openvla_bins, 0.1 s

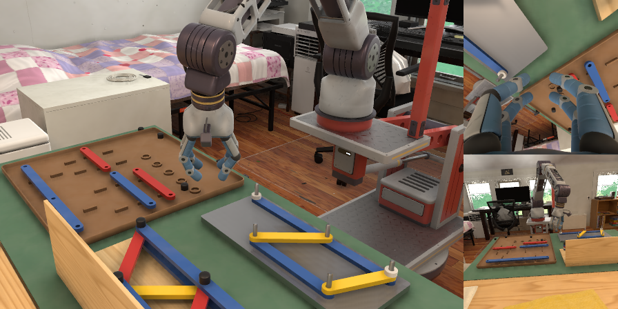R -44 27 921, -1 80 60, -100 0 -2, 30, tips 18 -24 147, 18 22 147, -18 22 146, -18 -22 147. Base. Camera 508, 1 -91 -42

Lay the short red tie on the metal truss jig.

113 124 138 125 120 124 59 128 128 128 128 128 128 128 128 128 128 128 128 128 128 128
